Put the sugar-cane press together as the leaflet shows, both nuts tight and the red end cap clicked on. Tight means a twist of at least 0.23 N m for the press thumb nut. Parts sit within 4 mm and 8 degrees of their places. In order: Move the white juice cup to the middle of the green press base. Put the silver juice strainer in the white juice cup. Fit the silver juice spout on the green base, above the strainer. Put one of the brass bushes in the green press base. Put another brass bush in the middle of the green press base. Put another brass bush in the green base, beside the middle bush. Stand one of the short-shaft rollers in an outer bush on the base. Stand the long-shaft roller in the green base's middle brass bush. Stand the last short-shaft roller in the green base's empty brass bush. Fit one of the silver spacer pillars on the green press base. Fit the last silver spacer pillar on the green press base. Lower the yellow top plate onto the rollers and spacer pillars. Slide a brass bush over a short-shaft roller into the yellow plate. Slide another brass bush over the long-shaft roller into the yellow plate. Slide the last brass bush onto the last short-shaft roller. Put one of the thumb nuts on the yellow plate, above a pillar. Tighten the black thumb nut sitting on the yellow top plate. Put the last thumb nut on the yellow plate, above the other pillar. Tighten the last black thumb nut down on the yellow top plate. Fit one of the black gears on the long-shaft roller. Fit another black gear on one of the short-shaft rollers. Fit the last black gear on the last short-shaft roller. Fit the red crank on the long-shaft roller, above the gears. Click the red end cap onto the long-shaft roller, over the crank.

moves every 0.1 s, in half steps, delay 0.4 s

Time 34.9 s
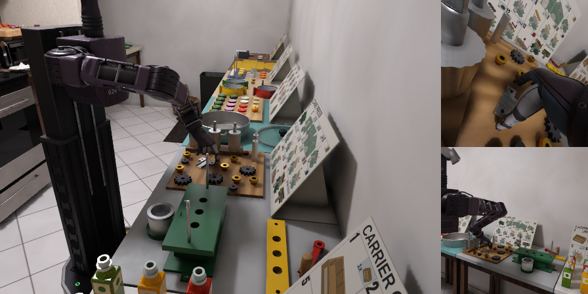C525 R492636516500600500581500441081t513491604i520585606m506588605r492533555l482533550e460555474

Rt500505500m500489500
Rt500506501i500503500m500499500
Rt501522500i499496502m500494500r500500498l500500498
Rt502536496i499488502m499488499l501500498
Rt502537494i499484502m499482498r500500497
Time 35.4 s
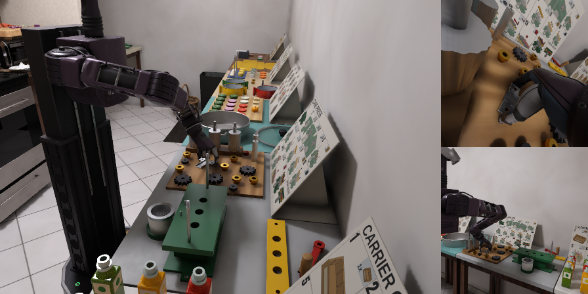C525 R491639516500600500581500441065t513501604i520578606m506579605r492533555l482533550e459559474

Rt502535493i499483501m499480497l501500498
Ri499482501m500480497r500500498
Rr500500498l500500498
R500496500r500500498l500500498
R498478501e504478503
R498454501r500500498l500501498e505456502
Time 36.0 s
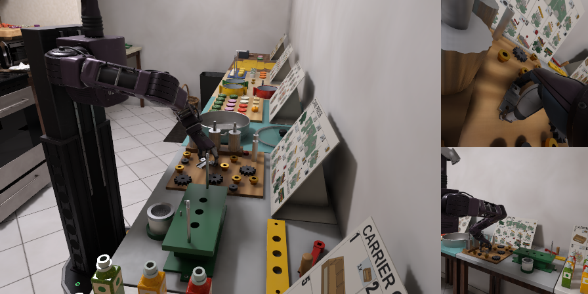C525 R491639516500600500581500441062t513505605i519580607m505580605r492533553l482533548e459559475

R491442500e505436502
R479438496498504501500
R459434472498512501500t501535493r500501498l500501499e496414489
R445430444500520500500e487404473
R442436413500528500500e476408454
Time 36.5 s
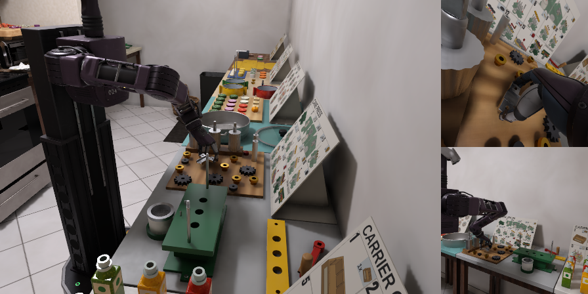C525 R491633516500600500581500441062t513505605i520580607m505579605r492533550l482534545e460554474

R449448393498534501500e468416443
R455460380498540501500e460426438
R462466377498544501500i499484501r500501499l500500499e453444425
R470472374501546502500e447462418
R476478371499548503500e445462428
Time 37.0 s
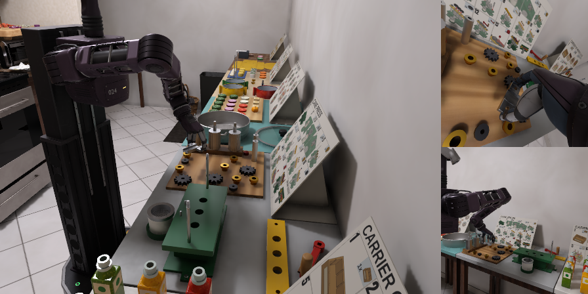C525 R479615499501600500568500427062t512505605i520580607m505579605r492534548l482535544e456528466

R479484369498548501500e445462444
R484486369497548499500e443476440
R489492371498546501500e443494436
R495498369498542501500e448506440
R503508367498540501500e454524443
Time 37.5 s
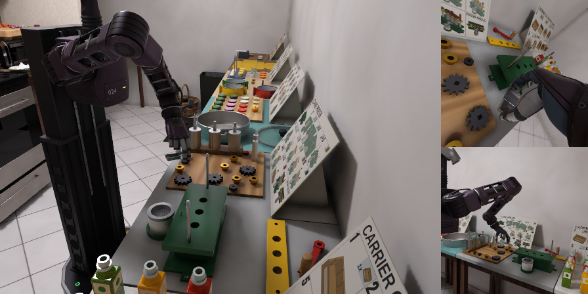C525 R472609466500600500533500406062t512505605i520580607m505579605r492535547l482535543e442517447

R512514374497536499500e463536450
R522526393499528498500e482548464
R531534416499520498500e499554478
R532532450498512501500
R527526478498506501500
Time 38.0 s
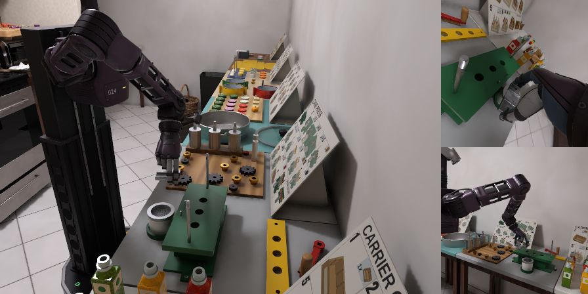C525 R472610432500600500496500400062t512505605i520580607m505579605r492535547l482535543e430520432

R516514496
hold
R499498503499500498500
hold
R499498503
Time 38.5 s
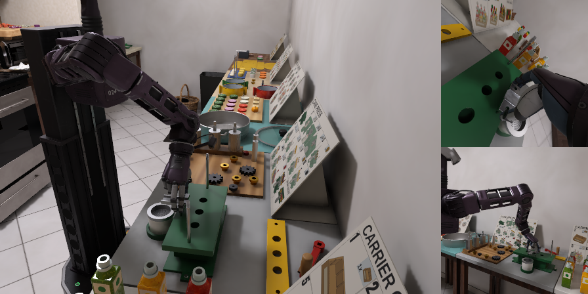C525 R479617419499600500485500401062t512505605i520580607m505579605r492535547l482535543e432530430

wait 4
R499496503
hold
hold
hold
R498500505
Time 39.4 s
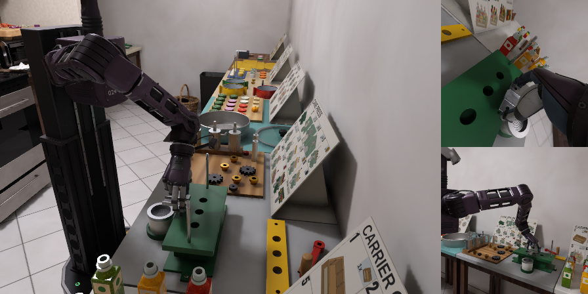C525 R479617419500600500485500401062t512505605i520580607m505579605r492535547l482535543e432530430

R497504506
R498508508499502498500
R498510505
R498510505
R499510503
R499510503
R499510503
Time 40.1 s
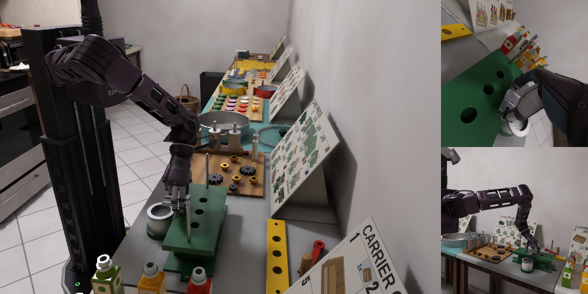C525 R479618419500600500485500401062t512505605i520580607m505579605r492535547l482535543e432530430

R499510503
R499508503
R499506503e497510495
hold
hold
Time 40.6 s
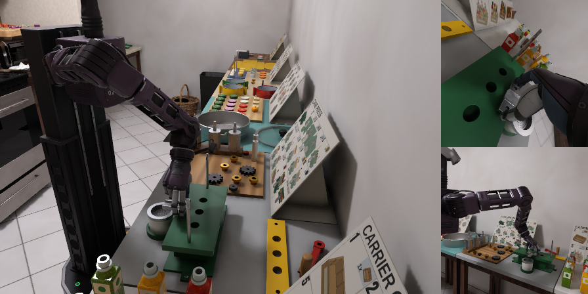C525 R479621420501600500484500401062t512505605i520580607m505579605r492535547l482535543e433533430

hold
Rt502522498i500490501m499488500r500501500
R498498501t500504500i500498500m500498500r500501500
Rt500498500i500502500m500502500r500499500
Rt500497500i500503500m500504500r500499500
R499498503t500492500i500504499m500506500r500499501l500500501
Rt500491500i500505499r500498502
Rt500494499m500502500r500499505l500499503
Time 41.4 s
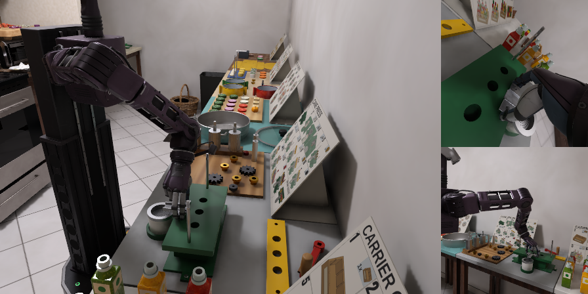C525 R479622420501600500484500401063t513504605i520580606m505580605r492536547l482535543e433534429

Rt500499500i500503499m500498500l501498504
Ri500499500m500498500r500500503l501499505
Ri500499500r500501503l500500503
R499496503r500501503l500500502
R499482503i501503499
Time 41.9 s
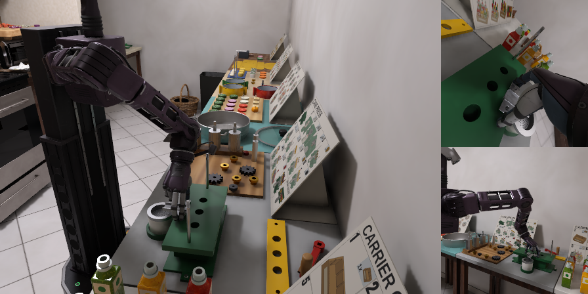C525 R478622420501600500484500401079t512494605i520584606m505586605r492533549l481534544e433534429

R504466503500498500500i501504498r500500502l501499502
R521458497500494500500l500500501
R544462496500490500500i500503499l500500501
R574468513500482500500
R597474537500472500500t500504500i500501499m500494500
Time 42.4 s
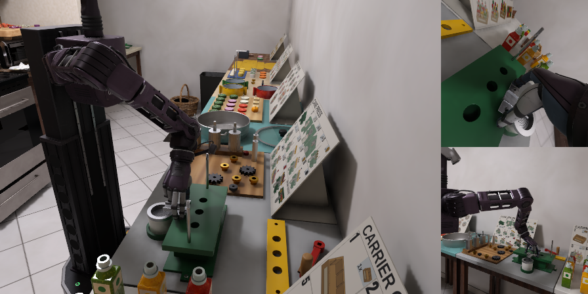C525 R479621420501600500484500401075t512495605i520581607m505584605r492534554l482533549e433533429

R603484561500464500500t500510500i500495499m500488500e556508554
R599492573499458498500t500510499i500496498m500488500e556510558
R592498581499454498500t500509499m500490500e547520551
R588504586499452498500t500502500i500494499m500495500e540538542
R583512591499450498500t500504500i500496500e536548539
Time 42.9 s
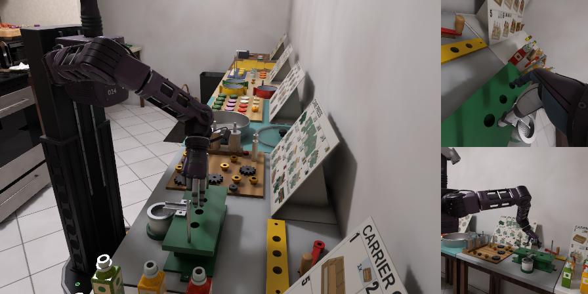C525 R493612422500600500498500400073t512496605i520580607m505583605r492534556l482533550e437531434

R578518594499450498500i500495500e530560536
R574522598499450498500t500504500i500499500m500498500e530556545
R568528600499452498500t501515498i500493499m500492498r500500498l500500498
R558536603499456498500t500506500i500497500m500497500r499500500l500500499e528554562
R544544602500462500500t500498500i500499500m500502500l501500500
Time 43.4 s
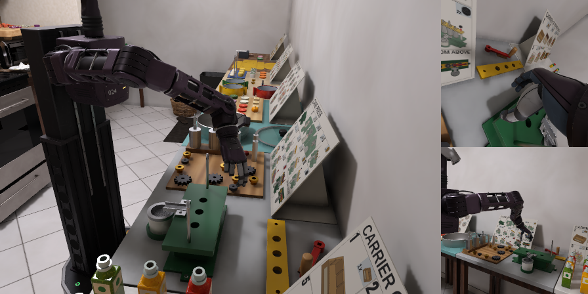C525 R517613443500600500537500407051t513507605i520572605m505569605r492534556l482533550e449538447

R523548590500470500500r500500501l500500501
R507548574501478497500t500494500e504546532
R493540548501486497500i500501500e499542510
R489528529e493532499
R491512512499496498500e498518497
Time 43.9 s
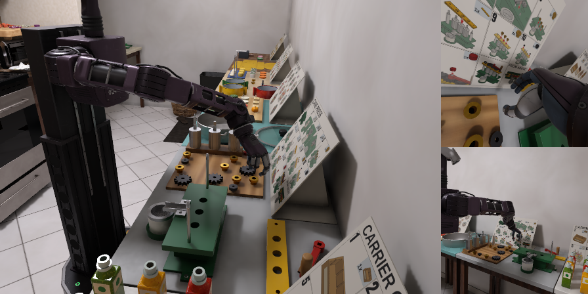C525 R534622471499600500573501432041t513514604i520567605m505567605r491534555l482533550e457555465

R496504505
R498500501500500500500
hold
hold
R499510503
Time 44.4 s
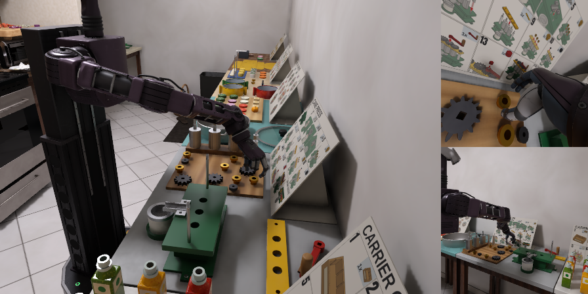C525 R533630480500600500579500438046t513510604i520568605m505568605r492534555l482533550e457561466

R499520503
R499524503e496528509
R499522503e495528507
R500518500e498522508
R500512500t500507500i500494500m500494500e496516505
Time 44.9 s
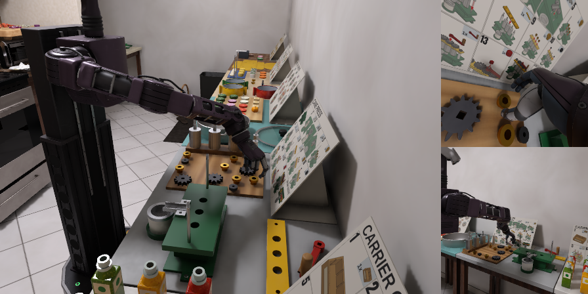C525 R533630480500600500579500438046t513510604i520568605m505568605r492534555l482533550e457562466

R498506501t500513500i500488500m500488500e497514502
R498504501i500488500m500488500e498508501
Rt500501500i500499500m500499500e497506499
Rt500506499i500499500m500498499r500500499l501500499
Rt501514496i499496498m500495497r500500497l501500498
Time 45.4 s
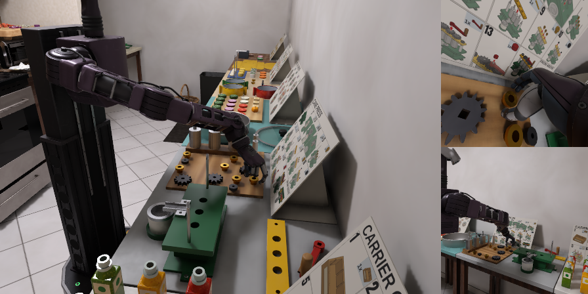C525 R533636480500600500579500438040t513513604i520566605m505565605r492534555l482533550e456569468

Rt502519495i499492498m500492497
Rt501516495i499492498l501500498
Rt501517495i499490498m499490497r500500498l500500498
Rt500511498i500493499m499492499r500500498
Rr500500498l500500498
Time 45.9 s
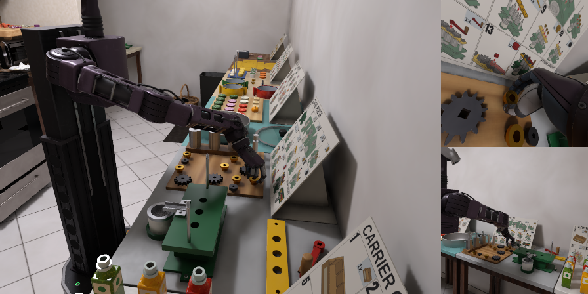C525 R533636480500600500579500438027t513521604i520559605m505560605r492534554l482533549e455569468

Rm500493498r500500498
R499496503i499495499r500500498l500501498
R503486496
R508470486t501514497r500501498l500501498e499494489
R509450456
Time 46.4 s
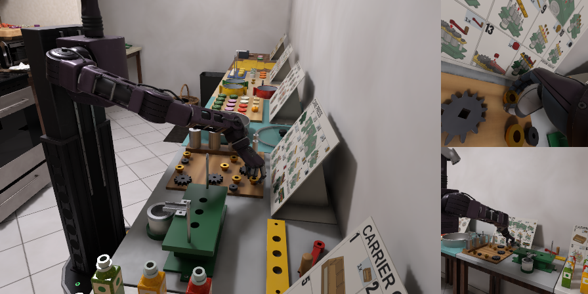C525 R533636480500600500579500438025t513520604i520558605m505559605r492534551l482533546e455569468

R502438426t501514496i499494499l500501499
R481434405t501514496r499501499
R459438399t501516495i499492498m500492497e457458396
R441444400t501518495m500490497e444454392
R430452404500502500500i499491498r500501499e433458398
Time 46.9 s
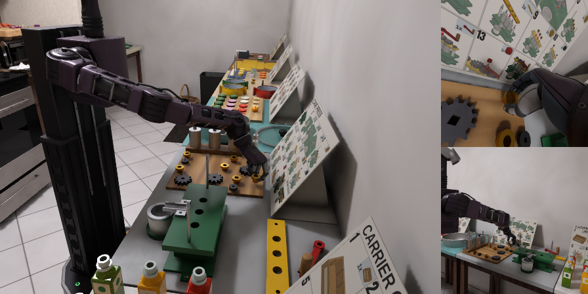C525 R535629473500600500579500438025t513521605i520558605m505559605r492535548l482534543e454566461

R420462407e426468406
R411470412e413476411
R403482422501500502500e404480419
R395494433
R401512459
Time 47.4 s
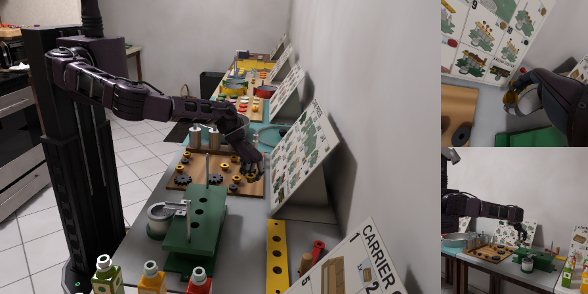C525 R524616450501600500578499438025t513521604i520558605m505559605r491535547l482535543e443557439

R415526484
R442532503
R466526510
R484514509
hold
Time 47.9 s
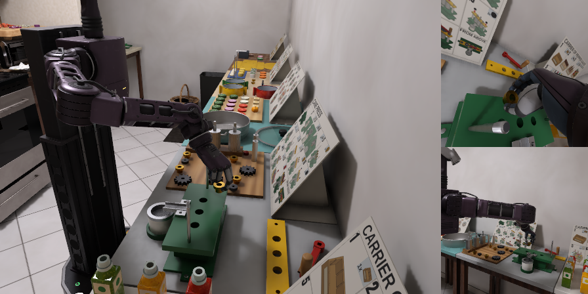C525 R500613430501600500578499438025t513521604i520558606m505559605r492536547l482535543e420553420

hold
hold
hold
R500500504
R501506506
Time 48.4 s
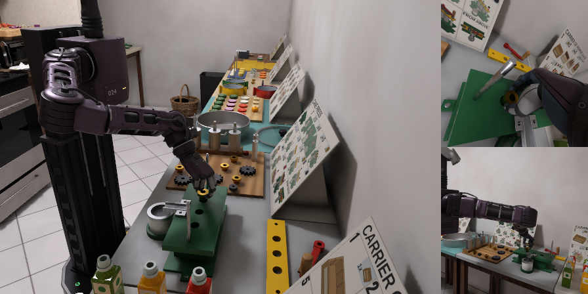C525 R491618431500600500578500438025t513521604i520558606m505559605r492536547l482535543e413556417

R501510506
R500510504
R499508503
R498510501
R499510503
R499510503
R499508503
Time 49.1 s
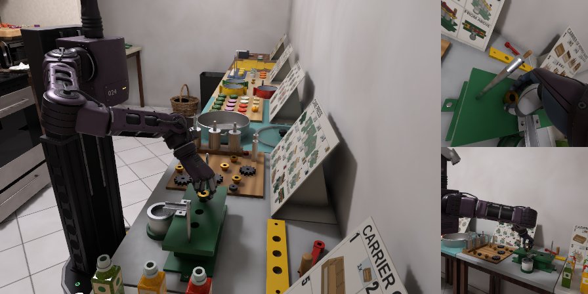C525 R491620431500600500578500438025t513521604i520558606m505559605r492536547l482535543e414557417

hold
hold
Rt500512497i499494499m500493498
R499500503t500504499i500498499m500498499
Rt500499500i500501500m500501500
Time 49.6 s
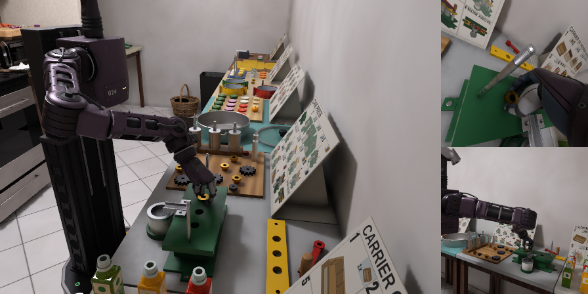C525 R491623431500600500578500438025t513521604i520558605m505559605r492536547l482535543e414558418

Rt500497500i500504500m500504500
Rt500495500i500506500m500505500
Rt500492500i500509500m500508500r500500501l500499503
Ri500508500m500507500r500498505
Rt500497500i500506500m501506500r500499504l500498505
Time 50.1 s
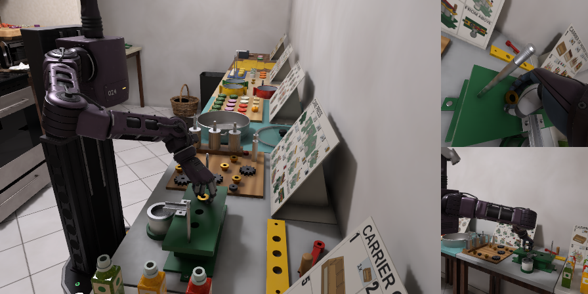C525 R491623431500600500578500438028t512519604i520559605m505560605r492536547l482535543e414558418

Rr500498504
Rr500499504l500500502
Ri500499500m500499500r500499504l501500502
Rt501508500i500497500m500497500r500500502
Rt501515498i500493500m500493499r500501499l501500499
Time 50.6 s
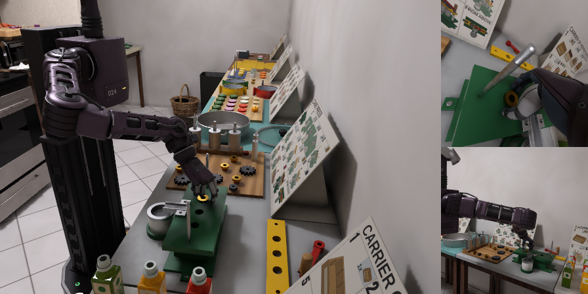C525 R491623432500600500578500438044t512512604i520568605m505569605r492535551l482533547e414558418

Rt502520496i499490499m500491498r500500497
R501486502t501514497i499493499r500500498
R506462499t500501500i500500499m499500500r500500501l500500501e498476497
R517428497t499490501i501506500m500504501r500500502e506462499
R529398498t499484502i501508501m500507502e509448500
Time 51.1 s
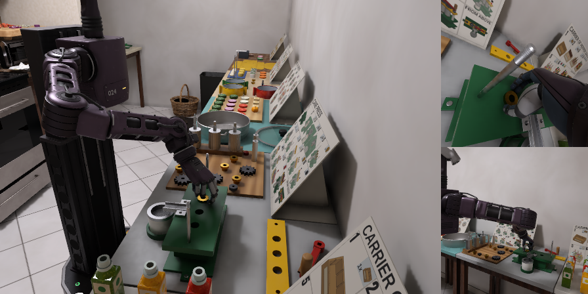C525 R491623432500600500578500438031t513521604i520565605m506565604r492534554l482533549e414558418

R541384507r500500502l500500501e527444508
R556384521r500500501
R568410544m500501500e568430540
R580452568e588438558
R576498586e586476564
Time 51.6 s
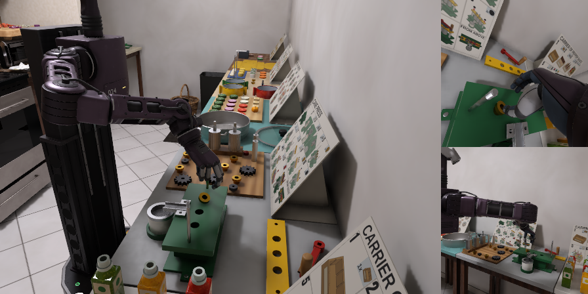C525 R496606431500600500578500438040t512514605i520567605m505567605r492534554l482533549e415551417

R568540597e584516567
R554572596
R542588595
R527594593
R517600591
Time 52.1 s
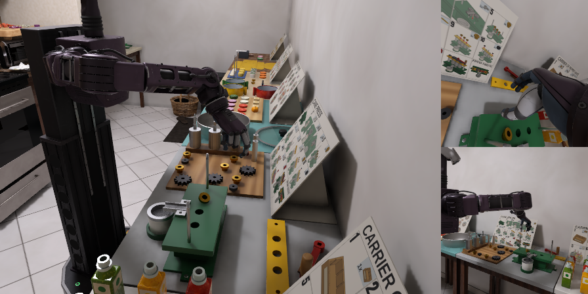C525 R514593446500600500578500438046t512510605i520569606m505569605r492534555l482533550e433538429

R503596583
R489588575e522550547
R481568556
R478542538
R481522520
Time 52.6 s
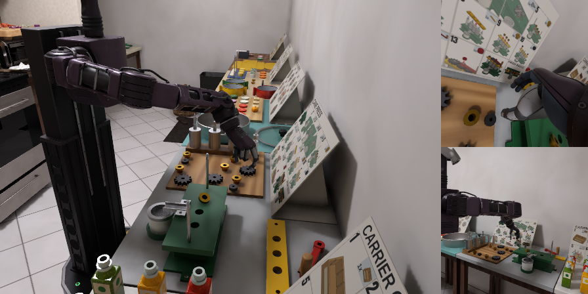C525 R523617470500600500578500438046t512510605i520569606m505569605r492534555l482533550e449551446

R491508508
hold
hold
hold
hold
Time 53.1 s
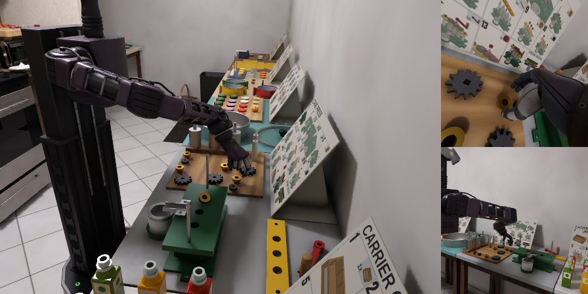C525 R519630480500600500578500438046t512510605i520569606m505569605r492534555l482533550e452561453

R497508502498498501500
R497518502
R497522502
R497520502
R497516504
R499510503t500506500i500494500m500494500
R499506503t500512500i500488500m500488500
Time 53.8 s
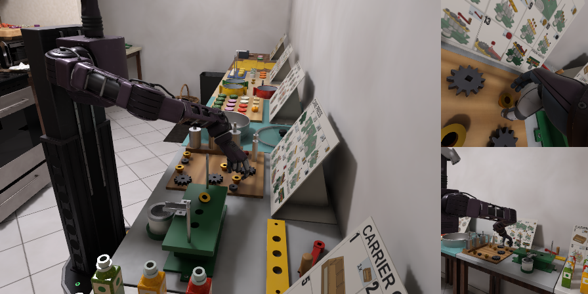C525 R518633481499600500579500438046t512510605i520569606m505569605r492534555l482533550e452562454

Rt500512500i500488500m500488500
R499500503t500502499i500499499m500499499
Rt501508498i499497499m500497498r500500499
Rt502515496i499493498m500494497r500500497l500500498
Rt502519495i499490498m500490497l501500498
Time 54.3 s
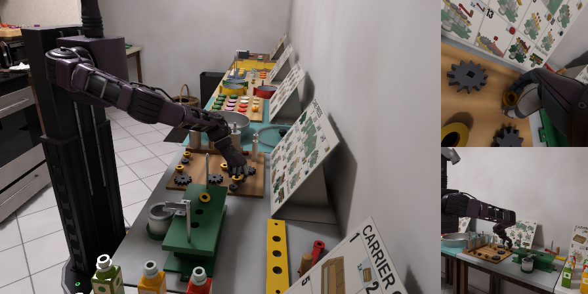C525 R518636481499600499579500438028t512519605i520559606m505559606r492534555l482533550e452565455

Ri499490498
Rt501518495i499490498r500500498l501500498
Rr500500498
Rr500500498l500500498
R500496500r500500498l500500498
